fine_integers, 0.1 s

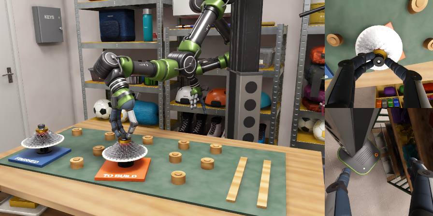R 92 -143 909, -4 56 -82, 63 65 42, 126, tips 0 -75 146, 12 74 147, -12 74 147. L 498 611 1034, 1 0 -100, -71 70 -1, 22, tips 0 21 145, 12 -17 146, -12 -18 147. Base. Camera 427 1541 1352, -6 -97 -24, -100 7 -2
9186,-14256,90908,-9186,-26388,-7960,12610,0,-7486,14559,1151,7367,14672,-1152,7368,14672,49759,61055,103429,-12088,28919,-64,2158,0,2126,14533,1152,-1702,14626,-1151,-1784,14654,0,0,0

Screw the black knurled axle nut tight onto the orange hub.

9194,-14245,90908,-9183,-26393,-7967,12610,0,-7483,14560,1152,7360,14675,-1151,7360,14675,49681,61156,103481,-15807,27176,-16,1854,0,2025,14532,1152,-1802,14626,-1151,-1684,14654,-8,9,1
